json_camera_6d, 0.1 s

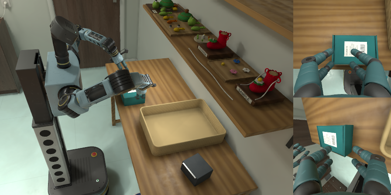R -57 -40 1440, -23 21 95, 19 97 -17, 49, tips 19 -33 131, 19 33 131, -19 33 131, -19 -33 131. L -158 -206 1582, 39 61 69, 29 63 -72, 40, tips 19 28 131, 19 -28 131, -19 -28 131, -19 27 131. Base. Camera 1070, 7 -76 -64
{"right": {"position": [-0.057, -0.040, 1.440], "rotation": [0.954, -0.139, 0.265, 0.188, 0.967, -0.170], "gripper": 0.049, "thumb": [0.019, -0.033, 0.131], "index": [0.019, 0.033, 0.131], "middle": [-0.019, 0.033, 0.131], "ring": [-0.019, -0.033, 0.131]}, "left": {"position": [-0.158, -0.206, 1.582], "rotation": [0.873, -0.484, -0.067, 0.292, 0.627, -0.722], "gripper": 0.040, "thumb": [0.019, 0.028, 0.131], "index": [0.019, -0.028, 0.131], "middle": [-0.019, -0.028, 0.131], "ring": [-0.019, 0.027, 0.131]}, "base": [0.000, 0.000, 0.000]}

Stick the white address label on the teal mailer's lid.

{"right": {"position": [-0.056, -0.040, 1.441], "rotation": [0.954, -0.138, 0.265, 0.188, 0.967, -0.171], "gripper": 0.050, "thumb": [0.019, -0.033, 0.131], "index": [0.019, 0.033, 0.131], "middle": [-0.019, 0.033, 0.131], "ring": [-0.019, -0.033, 0.131]}, "left": {"position": [-0.159, -0.207, 1.583], "rotation": [0.874, -0.481, -0.065, 0.293, 0.630, -0.719], "gripper": 0.040, "thumb": [0.019, 0.028, 0.131], "index": [0.019, -0.028, 0.131], "middle": [-0.019, -0.029, 0.131], "ring": [-0.019, 0.027, 0.131]}, "base": [0.000, 0.000, 0.000]}
